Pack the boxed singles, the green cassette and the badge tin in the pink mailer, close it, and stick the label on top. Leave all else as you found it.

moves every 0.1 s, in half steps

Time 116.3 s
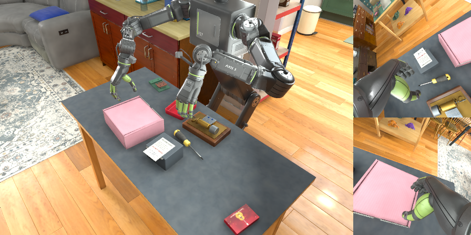C540 R440689514532595497415527455070t515504624i521589625m504589626r488590622l473588610e442644604 L511668458518597518566474571050t515486624i521421625m504421625r488421621l472418610e593637455

B501515467
B501521453
B502525443
B502529435
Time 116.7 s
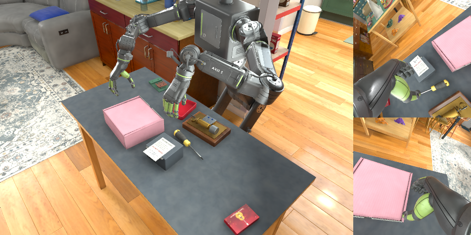C540 R437689523531595493410527466070t515504624i521589625m504589626r488590622l473588610e450644612 L501668458520597516574474562050t515486624i521421625m504421625r488421621l472418610e581637444

B502532430
B502533428
B503530432
B502527437
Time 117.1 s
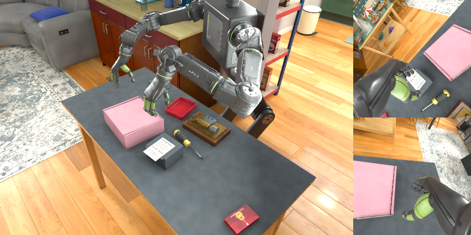C540 R434689539528595486404527488070t515504624i521589625m504589626r488590622l473588610e466644622 L481668461523597511587474543050t515486624i521421625m504421625r488421621l472418610e558637431

L499498504 B502524446
B501518459
B501512474
B500505489
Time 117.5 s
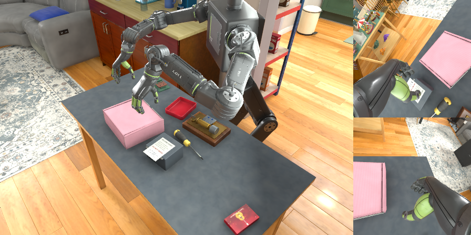C540 R434690547527595483404527498070t515504624i521589625m504589626r488590622l473588610e477644627 L472668464524597509591474533050t515486624i521421625m504421625r488421621l472418610e543637425

hold
hold
hold
hold
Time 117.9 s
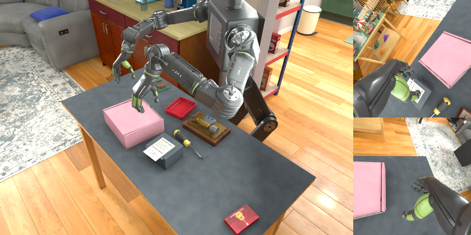C540 R434689548527595483404527499070t515504624i521589625m504589626r488590622l473588610e477644627 L472668465524597508591475533050t515486624i521421625m504421625r488421621l472418610e543637425

hold
L501508484504496496500
L497520468508490488500
L495534444513482480500
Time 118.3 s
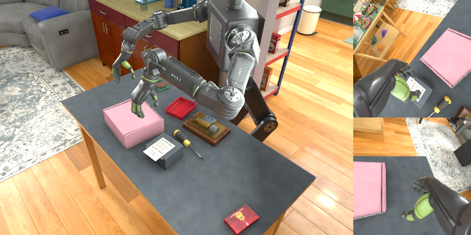C540 R434689547527595483404527499070t515504624i521589625m504589626r488590622l473588610e477644627 L472671460529595514587468536050t515486624i521421625m504421625r488421621l472418610e544637425

L493546425517476472500
L492554411521472468500
L491558410521470468500
L491556410520470470500
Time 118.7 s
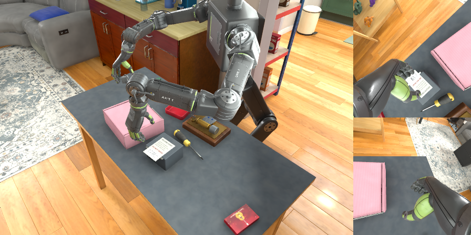C540 R434689547527595483404527499070t515504624i521589625m504589626r488590622l473588610e477644627 L470683441545581536567442546050t515486624i521421625m504421625r488421621l472418610e542640426

L494554415520474472500
L496550428517478475500
L498548441515480478500
L497544456509484484500
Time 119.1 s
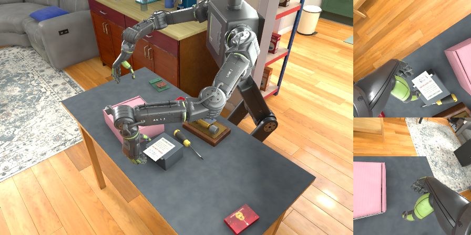C540 R434689547527595483404527499070t515504624i521589625m504589626r488590622l473588610e477644627 L469694426552566554547425547050t515486624i521421625m504421625r488421621l472418610e531642432

L502542477504490490500
L506534497
L506518503
hold
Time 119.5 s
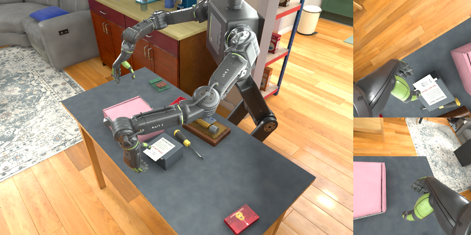C540 R434690547527595483404527499070t515504624i521589625m504589626r488590622l473588610e477644627 L469701424552564556543423547050t515486624i521421625m504421625r488421621l472418610e526643435

L503496503
hold
hold
L503510511500502500500t500495500i500505500m500504500r500505500l500503499
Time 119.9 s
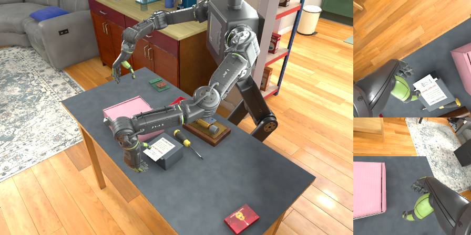C540 R434689547527595483404527499070t515504624i521589625m504589626r488590622l473588610e477644627 L469701424552564556544423547050t515486624i521421625m504421625r488421621l472418610e526643435

L505524521
L508534529500504500500t500495500i500505500m500504500r500505500l500504500
L512534531t500496500i500505500m500504500r500504500l500506500
L519522529t500496500i500505500m500504500r500504500l500506500
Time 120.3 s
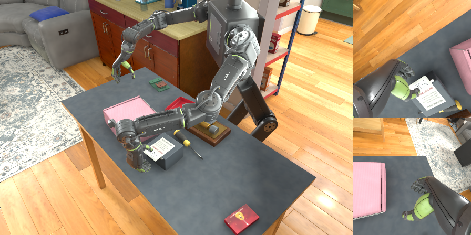C540 R434690547527595483404527499070t515504624i521589625m504589626r488590622l473588610e477644627 L471708430554564555545423546037t515480624i521429625m504427625r488428621l472425609e529648435

L521506525i500505500m500504500r500504500l500505500
L513498515t500497500i500505500m500504500r500504500l500505500
Lt500497500i500505500m500504500r500504500l500505500
L502498504t500496500i500505500m500504500r500504500l500505500
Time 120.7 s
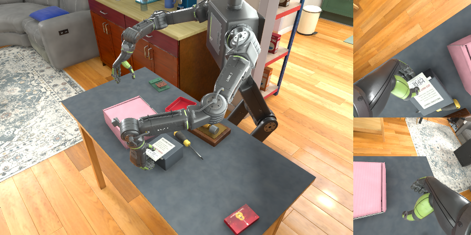C540 R434689547527595483404527499070t515504624i521589625m504589626r488590622l473588610e477644627 L473709432553564555545423546028t515476624i521435626m504432625r488433621l472432609e533649433

Lt500496500i500506500m500504500r500504500l500505500
L503498503t500496500i500506500m500504500r500504500l500505500
Lt500496500i500506500m500504500r500504500l500505500
Lt500496500i500506499m500504500r500504500l500505500
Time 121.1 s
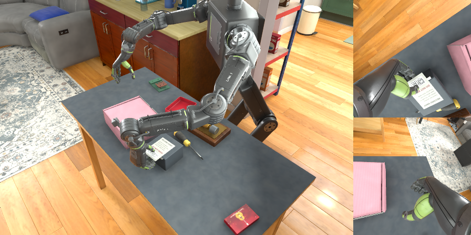C540 R434689547527595483404527499070t515504624i521589625m504589626r488590622l473588610e477644627 L473709433553564555545423546017t516472624i521442626m504437625r488438621l472438609e533649433

Lt500496500i500506499m500504500r500504500l500505500
Lt499496500i500505500m500504500r500504500l500505500
Lt499496500m500504500r500504500l500505500
Lt500496500i500503500m500504500r500504500l501505500
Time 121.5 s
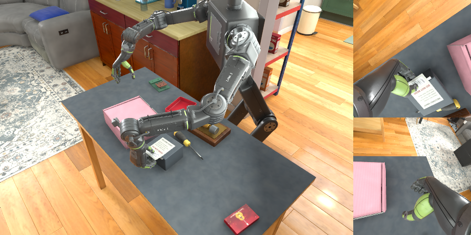C540 R434689547527595483404527499070t515504624i521589625m504589626r488590622l473588610e477644627 L473709432553564555545423546006t515467624i521448626m504442625r488443621l472444609e533649433

Lt500495500m500504500r500504500
Lt500495500m500504500r500504500
Lt500500501m500505500r500504500
Lt500498500m500499500r500505500l500502500
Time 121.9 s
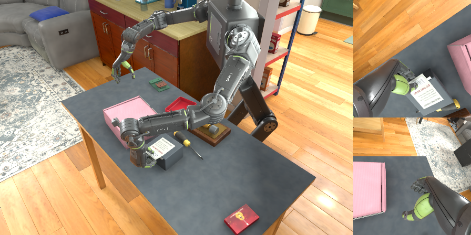C540 R434689547527595483404527499070t515504624i521589625m504589626r488590622l473588610e477644627 L473709432553564555545423546001t515465625i521449626m504447625r488448622l473447609e533649433

Lt501494498i500503499m500499500r500505500l500503500
Lt501489496i500505498m500500499
Lt501488496i500507498m500502499
hold
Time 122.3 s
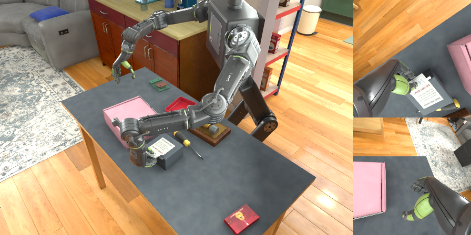C540 R434689547527595483404527499070t515504624i521589625m504589626r488590622l473588610e477644627 L473709433553564555545423546000t515462624i522449626m504447624r488452622l473450609e533649433

Li499508497m500502499r500501500l500501500
Lm500501500
hold
Lt501488496i499506498
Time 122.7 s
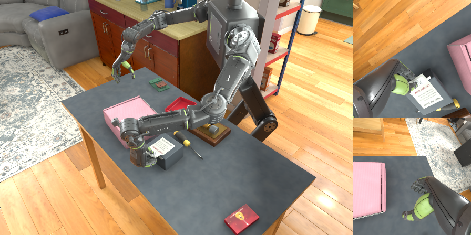C540 R434689547527595483404527499070t515504624i521589625m504589626r488590622l473588610e477644627 L473709433554564555544423546000t515463624i521450625m504448624r488453622l473451609e533649433

Rt500506500i500492501m500494500r500494500l499498500 L501496501
Rt500512500i500486501m500488500r500488500l499491500 L500486500499502501500e497488497
Rt500511500i500487500m500488500r500488500 L499472499
Rt500511500i500489500m500488500r500488500 L498458496
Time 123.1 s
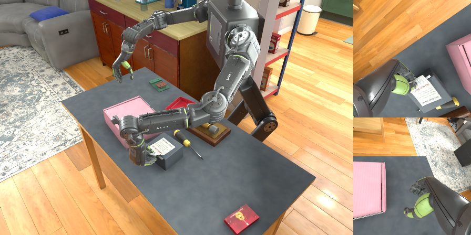C540 R434689547527595483404527499046t515515625i521576626m504577626r488578622l473579610e477644627 L473705432554564555545423546000t515461624i521451625m504448625r488453622l473451609e533647433

Rt500510500m500494500r500495500l500493499 L498448496i500506497m500502499
Rt500504500i500495500m500494500r500495500l500497499 L497436497t502490497
Rt500503500r500497500l500496500 L497424500
Ri500497499m500499499r500497500l500498500 L495422512500492500500m501503499
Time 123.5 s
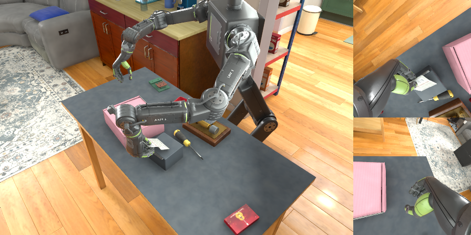C540 R434689547527595483404527499033t515522625i521570626m504570626r488571622l473574609e477644627 L472692431553565555545424546000t515460624i522450625m504447625r488453622l473451609e533642431

Rt501508498i499495499m500498499 L490426529500480500500i499507497
Rt500502500i499500500m499500500 L485448552500462500500
R503498500i500502500 L480472574500448500500
R507500487500494500500 L481490586499444499500
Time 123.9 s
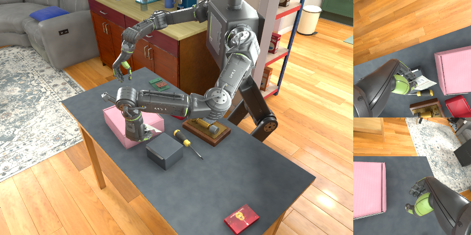C540 R434689547527595483404527498030t515525624i521569625m504570625r488570622l473572609e477644627 L467683444534565568529424558000t515461624i522450625m505448625r488453622l473451609e534641430

R513502471500488500500 L481496588500442500500e508516500
R518504457499486501500 L479498590501438499500e504512501
R521506448499484501500 L479498587501438499500e497516506
R522506444499480501500 L479496590500440500500t502491497m500504498
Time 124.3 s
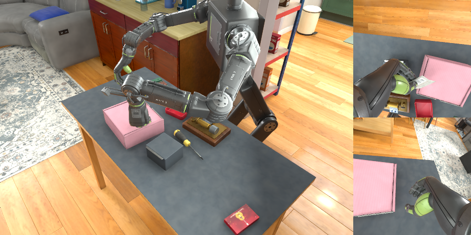C540 R438691537528595486405527487030t515524625i521570625m503570625r488570622l473572609e476645621 L461682464501565576501424565000t515461624i522450625m505448625r488453622l473451609e536645430

R521506445499480501500 L481496591500440500500
R522506447500482500500 L479496593500440500500
R522506447501482501500 L478498591500440500500
R522504444499480501500 L479506587501444499500
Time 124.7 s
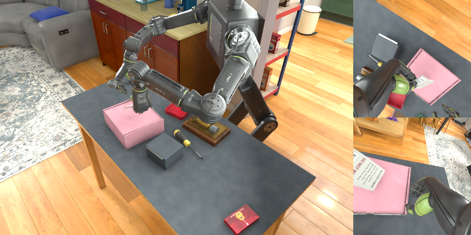C540 R442693525530595491407526473030t515524625i521570625m503570625r488570622l473572609e475646611 L455682483468565569474424559000t515461624i522450625m505448625r488453622l473451609e532649434

R521504445499480501500 L480516580501452499500
R521506445499482501500 L486532553500470500500
R521506445499482501500e501496452 L492546526
R522510450499484501500 L503548500
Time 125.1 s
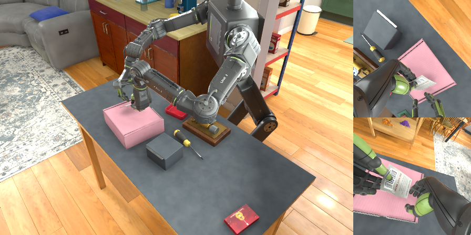C540 R446695513530595494412526460030t515524625i521570625m503570625r488570622l473572609e475646601 L452690492457565563463424553000t515461624i522450625m505448625r488453622l473451609e527655440

R520512455499486501500 L511544488500500500500
R517522470500490500500 L514540485
R511526485 L511536488
R507524495 L508534491
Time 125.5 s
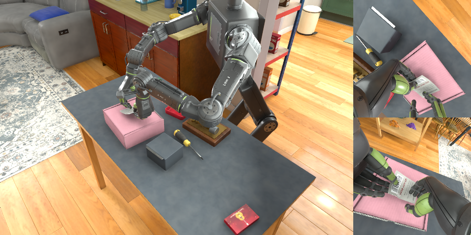C540 R449700506531595496414526455030t515524625i521570625m503570625r488570622l473572609e476648595 L454699489457565563463424553000t515461624i522450625m505448625r488453622l473451609e532658439

R504520498 L508530494
R503516500 L506516497
R503512503
R502506504
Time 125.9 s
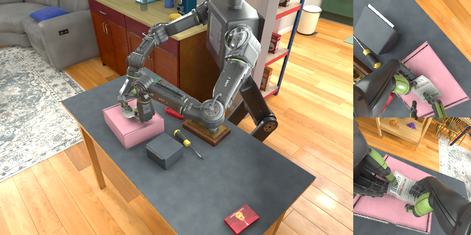C540 R449703506530595496414525455030t515524625i521570625m504569625r488570622l473572609e477650594 L455703488457565563463424553000t515461624i522450625m505448624r488453622l473451609e534660438

hold
Rm501501501 Lm500504497
L501498501
Lt502494498i499506498m500503498
